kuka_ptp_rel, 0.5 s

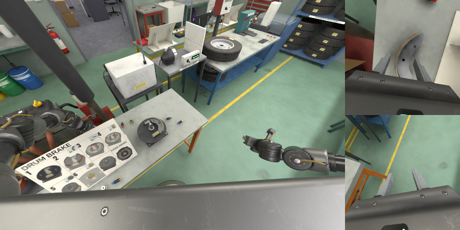R joints 33 78 -92 122 11 -60 -78, 388 -487 135, 59 -27 -76, -42 -91 0, 50. L joints 64 46 -112 46 -36 24 -136, 544 513 25, 14 -24 -96, -85 -53 0, 62. Torso joints 900. Base. Camera 123 -4 786, 59 -3 -81, -5 -100 0

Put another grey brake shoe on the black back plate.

L: PTP_REL {A1 -0.67, A2 -0.11, A3 0.22, A4 -0.38, A5 0.87, A6 0.00, A7 -0.08}
L: GRIP(27.0)
